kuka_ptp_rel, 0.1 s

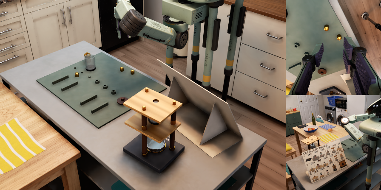R joints -9 118 61 128 50 105 -5, 374 -239 1015, 11 18 -98, -85 52 0, 38. Torso joints 614. Base. Camera 1470 1071 1828, -56 -59 -58, -72 69 -1

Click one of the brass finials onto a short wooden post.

PTP_REL {A1 -0.12, A2 -0.03, A3 -0.11, A4 0.03, A5 -0.02, A6 0.04, A7 0.05}
SET_base({forward 0.2, left 1.0, turn_left 0.11})
